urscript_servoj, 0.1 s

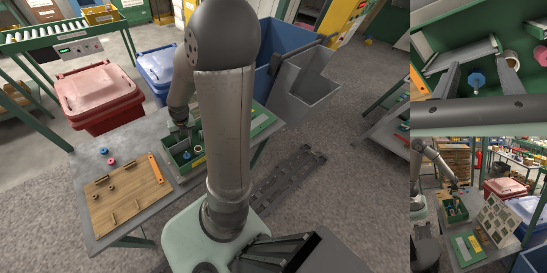R joints 23 14 15 132 -7 34 12, 400 -59 130, 1 0 -100, -26 -97 0, 50. Torso joints 527. Base. Camera -8 107 722, 48 -34 -80, -58 -82 0
servoj([0.4039, 0.2517, 0.2638, 2.2977, -0.1185, 0.5925, 0.2148])
rq_move(140)
set_torso([0.527])
set_base([0.000, 0.000, 0.0000])

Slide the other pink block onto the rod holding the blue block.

servoj([0.2832, 0.2922, 0.2900, 2.2358, -0.1467, 0.6198, 0.3275])
